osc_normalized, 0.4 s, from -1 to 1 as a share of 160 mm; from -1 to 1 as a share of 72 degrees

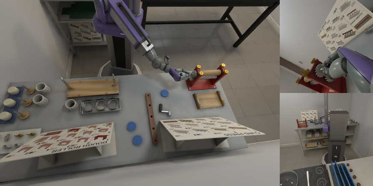R 378 616 989, -26 96 5, 96 27 -9, 0, tips 15 46 120, 23 53 121, 5 52 122, -8 30 73, -16 31 63. Base. Camera 933 317 1705, -44 -1 -90, -16 98 7

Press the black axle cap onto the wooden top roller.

[-0.018, -0.165, 0.166, -0.014, -0.095, 0.082, 0.12, -0.007, -0.162, 0.022, 0.004, 0.123, 0.014, 0.003, 0.125, 0.010, -0.002, 0.006, 0.022, -0.010, 0.012, 0.029, 0.000, 0.000, 0.000]
